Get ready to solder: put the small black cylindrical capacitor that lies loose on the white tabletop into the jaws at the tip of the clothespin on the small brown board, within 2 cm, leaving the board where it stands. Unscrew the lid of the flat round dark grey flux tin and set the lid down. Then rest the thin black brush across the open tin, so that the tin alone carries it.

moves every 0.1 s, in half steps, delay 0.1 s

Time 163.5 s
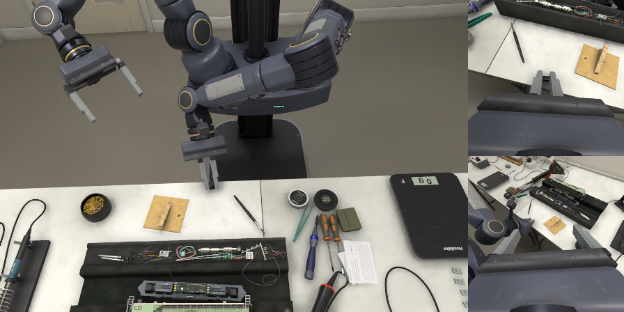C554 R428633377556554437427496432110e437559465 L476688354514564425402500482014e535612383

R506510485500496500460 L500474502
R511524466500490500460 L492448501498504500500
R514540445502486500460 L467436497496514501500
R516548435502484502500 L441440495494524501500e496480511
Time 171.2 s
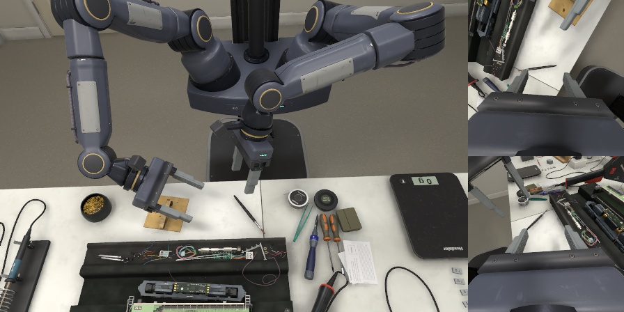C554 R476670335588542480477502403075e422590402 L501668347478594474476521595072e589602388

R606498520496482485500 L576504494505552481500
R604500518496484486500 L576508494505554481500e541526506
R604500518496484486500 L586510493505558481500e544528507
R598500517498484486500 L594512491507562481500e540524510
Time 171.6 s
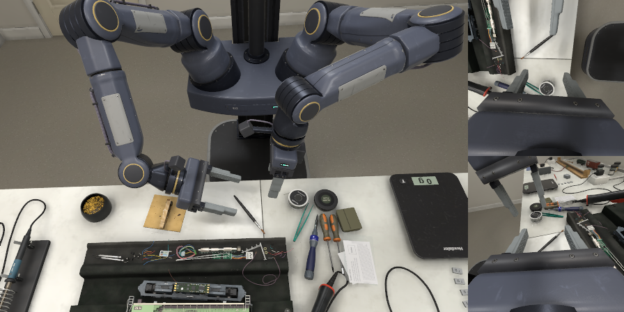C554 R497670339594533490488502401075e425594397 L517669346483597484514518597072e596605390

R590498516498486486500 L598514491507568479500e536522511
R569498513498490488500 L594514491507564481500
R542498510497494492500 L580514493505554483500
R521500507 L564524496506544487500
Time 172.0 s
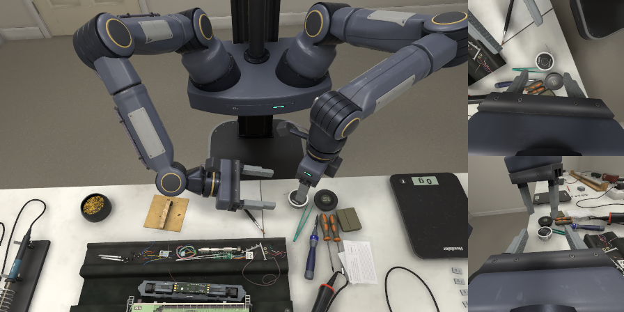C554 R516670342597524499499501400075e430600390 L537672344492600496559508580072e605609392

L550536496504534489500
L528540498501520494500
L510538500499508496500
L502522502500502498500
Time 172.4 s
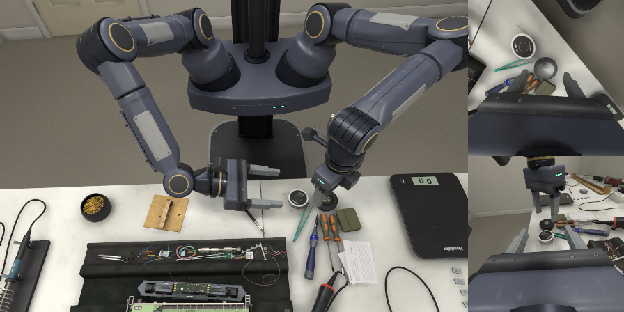C554 R519670343597522500500500400075e431601389 L548680343499600500578501562072e608613393

hold
hold
R500498502
hold
L498498500
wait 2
L498500502
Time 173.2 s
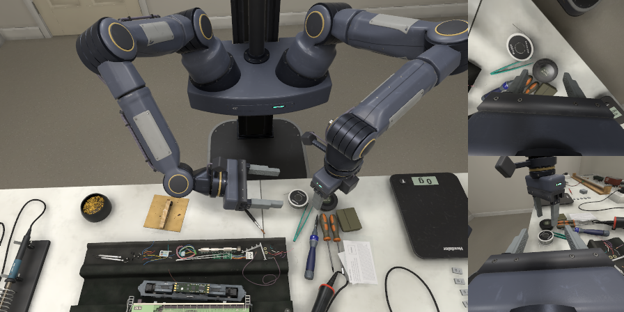C554 R519670343597522500500500400075e431601389 L548683343500600500579500562072e608614392

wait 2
L498508500
L496516501
L496516501
L498512502500500500460
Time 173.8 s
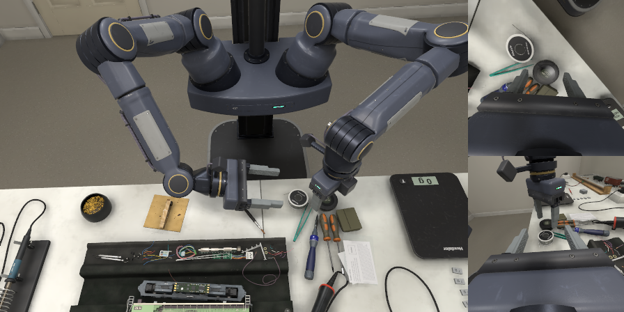C554 R519670343597522500500500400075e431601389 L548685342500600500579500562072e608615392

L500506502500500500460
L500502502500500500460
L500500502500500500460
L500498502500500500490
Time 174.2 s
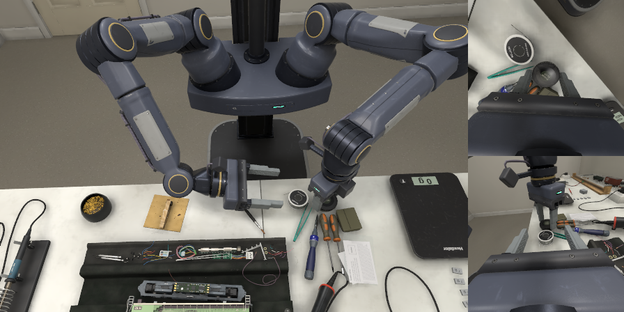C554 R519670343597522500500500400075e431601389 L548687342500600500579500562057e608616391

L500498502500500500490
L500496502500500500490
L500484502500506500500
L500470502500512500500
L500468502498524500500
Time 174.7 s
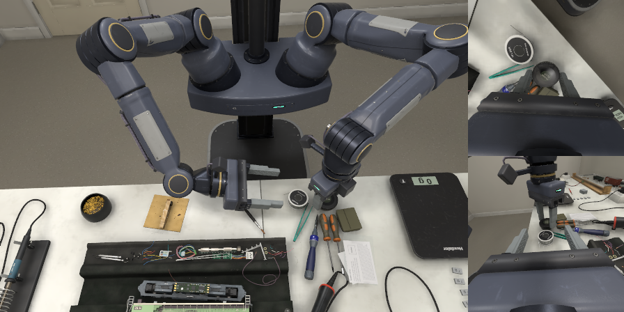C554 R519670343597522500500500400075e431601389 L548685342500600500581500559056e608616392

L498472500498536500500
L498472500500548500500e500504498
L500468502502558500500e500504498
L500466502500564500500e498500498
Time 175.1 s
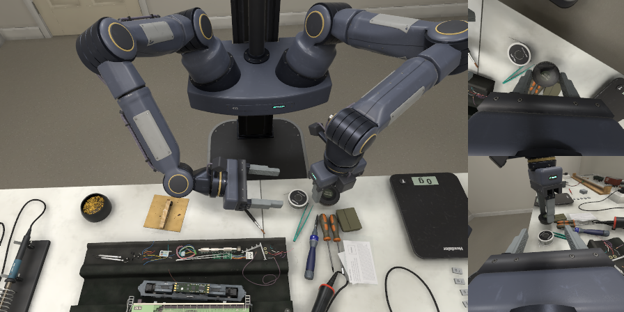C554 R519670343597522500500500400075e431601389 L548677342500600500596500527056e608614392

L500464502500568500500e498498500
L500466502500564498500
R502498502 L500470502500558500500
R516498501501500494500 L498474502500548500500
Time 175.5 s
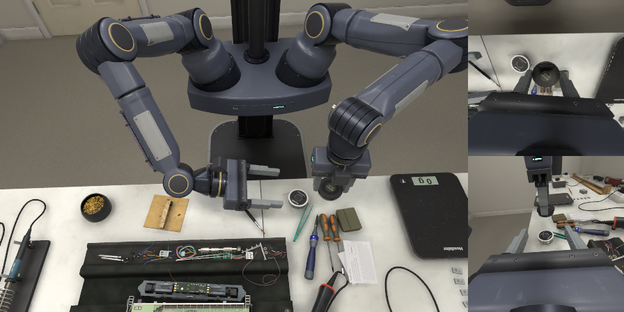C554 R519670343597522500500500400075e431601389 L548670342500600500598500479056e608613393

R536500500500500486500 L500480502500536500500
R557502499501500478500 L500486500500526500500
R569504499500500474500 L500490502500518500500
R573502499499500478500
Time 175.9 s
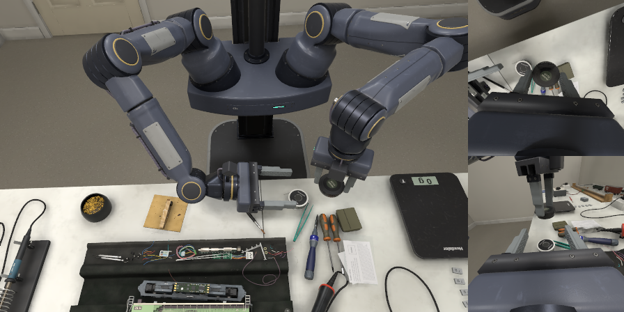C554 R528671342599510500500501400075e432608386 L548668342500600500591500459056e608613393

R573500499499500484500
R571498501
R563500500500502498500
R551498502
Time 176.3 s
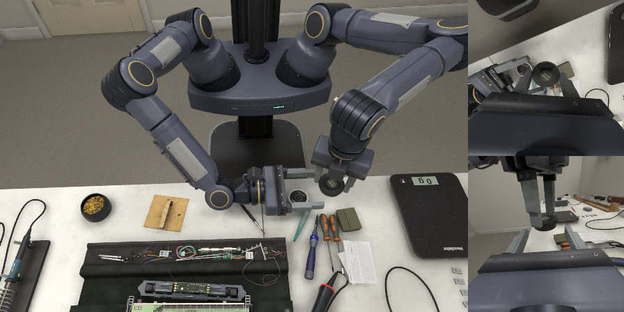C554 R546671342600500500500500400075e441619379 L548667342500600500591500458056e608613393

R537500502500500500460
R518498501500500500460
R506498501500500500460
R498498502500500500460
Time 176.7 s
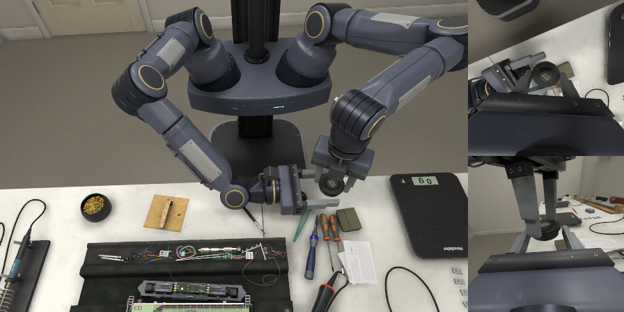C554 R551671342600500500500500400058e444620378 L548667342500600500591500458056e608613393

R498498500500500500460
R498498500500500500490 L498498502
R498498500500502500490
R498498500500502500490
hold
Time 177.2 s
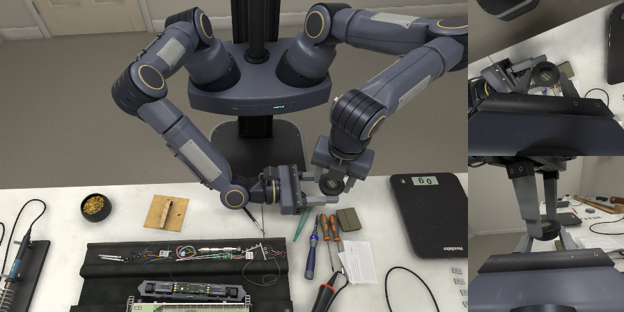C554 R551671342600500500500500400051e444620378 L548667342500600500591500458056e608613393

L500498502500500500500
hold
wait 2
L499498504500484500500
L499498504500462500500
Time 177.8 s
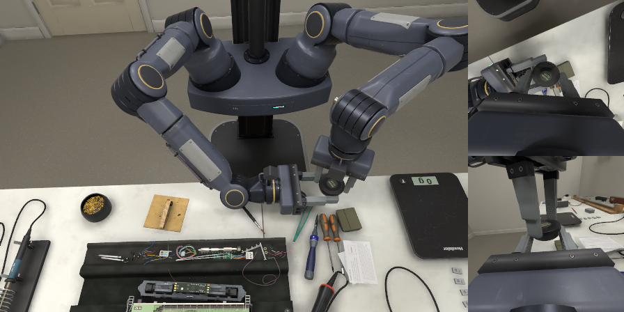C554 R551671342600500501501500400051e444620378 L548667342500600500591500458056e608613393

L500498502500426500500
L500498500500396500500e496488503
L500498500500384500500
L500498502500386500500
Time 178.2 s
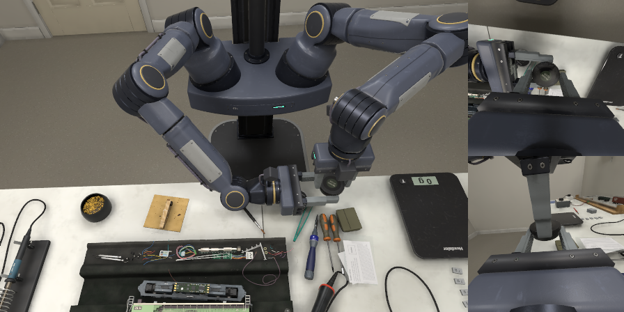C554 R551671342600500502502500400051e445620378 L548667342500600500599500514056e607610393

L499498504500394500500
L499498504500394500500
L499498504500394500500e492484503
L500498502500394500500
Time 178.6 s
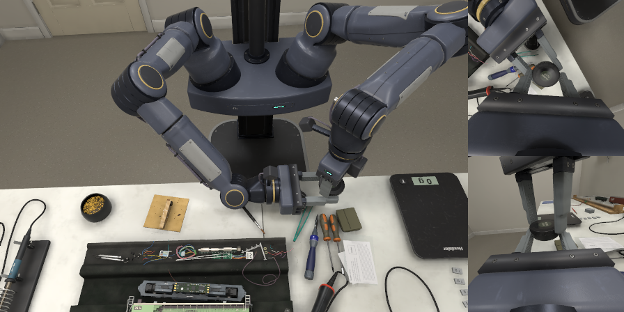C554 R551671342600500500500500400051e444620378 L548667342500600500549500587056e606604395

L500500502500396500500
L501500504500394498500
L499498504500394498500
L499500504500394500500
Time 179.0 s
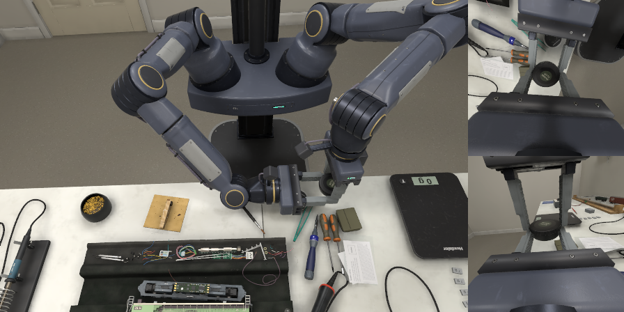C554 R551671342600500500500500400051e444620378 L548667342500600500481500598056e604601397

R500498500500500500500 L500500502500396500500
L501500504500392500500e490486502
L501500504500396500500
L499500504502394500500
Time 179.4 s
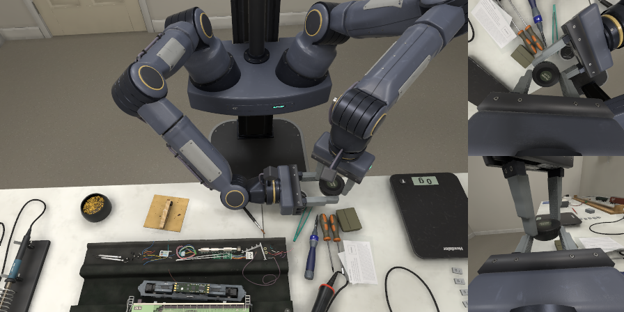C554 R551671342600500501501500400051e444620378 L548667342499600500412500547056e602595399

L499500504502392500500
R498496500500500500525 L498500502500402500500
L499500504500438500500
hold
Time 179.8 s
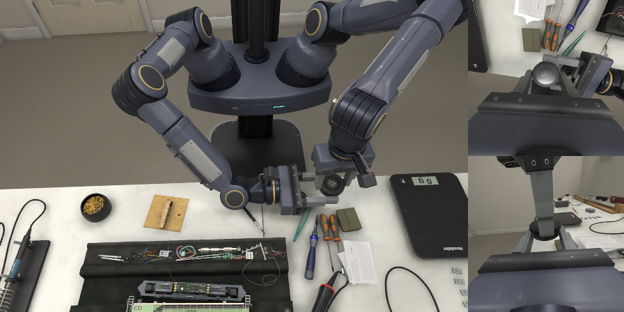C554 R551671342600500501501500400051e444620378 L548667342499600500401499485056e599591400

hold
hold
hold
R494500503 L500498500500502498500
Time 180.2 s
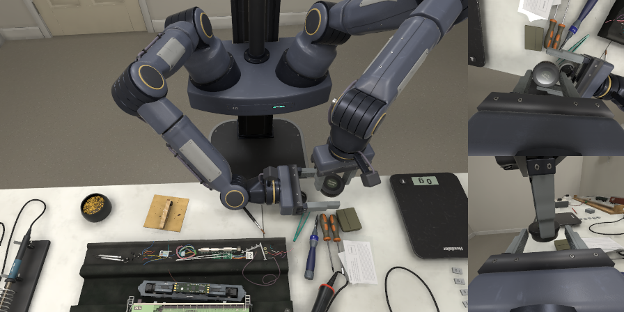C554 R551671342600500501501500400076e444620378 L548667342500600500402500481056e598591400

R474500504
R450498504 L498498502500502500500
R426498504501504504500
R411500502504506510460 L501500504
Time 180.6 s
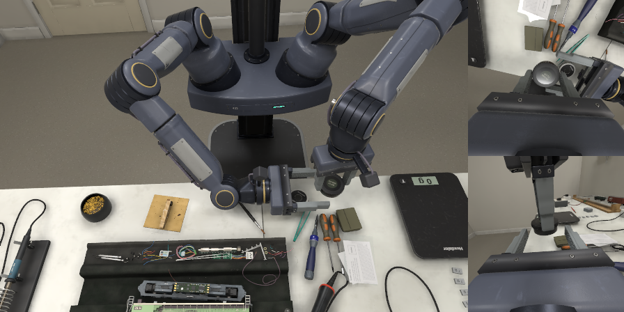C554 R543671342600501500500500400076e441619379 L548667342500600500402500482056e598591400

R425504502507512517460 L500516512
R447504500510516525460 L503538520
R464504502511518529500 L504556526500502500500
R470506501511520533500 L504566528
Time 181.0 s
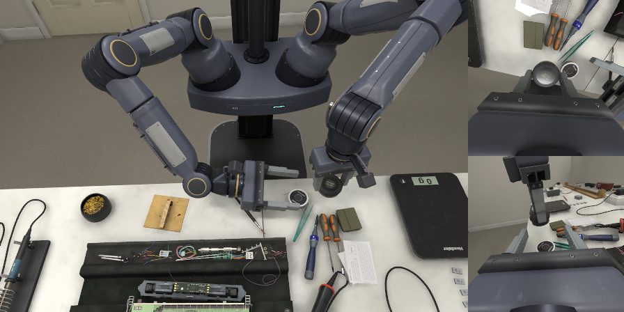C554 R528672342598516490489505401070e431609385 L548673345500600500402500483056e599591400

R472506500511520531461 L503560520
R472504502511518529500 L501546508
R470504501511520529500 L500532502
R470502501511522529500 L500522500500494500500
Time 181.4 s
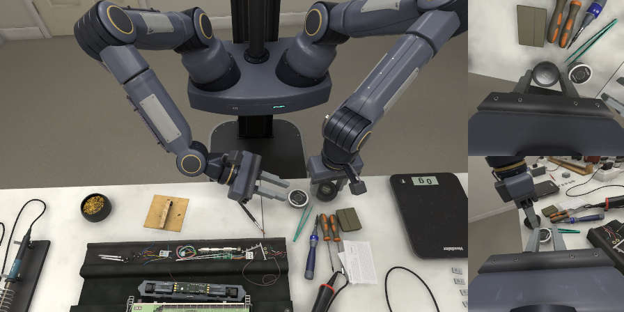C554 R521673342588541477471509405024e433592395 L549686348500600500401500483056e601596397

R466502501508524527500 L500512502500462500500
R464502502508528525500 L500512502500430500500
R462502500505530521500 L500512502500414500500e488494498
R461500498502532516500e492476530 L500512502500414500500
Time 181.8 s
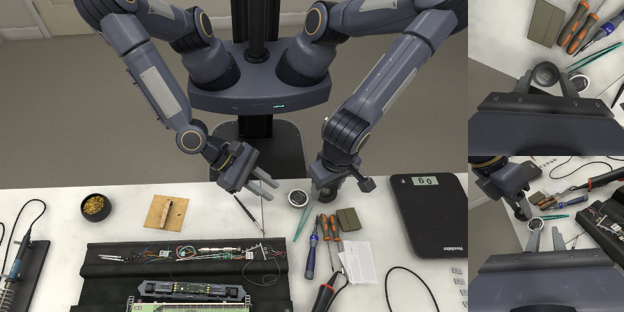C554 R513674342573558463450507414024e434582402 L549686348500600500418500443056e599593398

R464498500502528510500e490484524 L500512502500426500500
R470498505499524506500e505480521 L500512502500438500500
R472500504497522505500e537468518 L500512502500442500500
R470500501494528501500e572458519 L500512502500432500500
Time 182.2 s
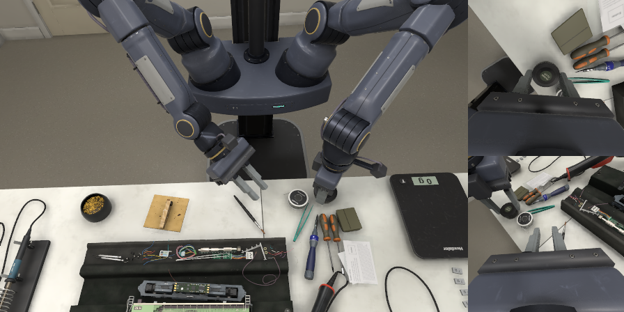C554 R507674342562561451436504424024e434579406 L549686348500600500450500413056e597591398

R463500494492534499500e579462516 L500514502500418500500
R466516489492532499500e570486497 L501514504500412500500
R475534486494526499500e563508474 L501512504500414500500
R489544483496516499500e549524462 L501502504500440500500
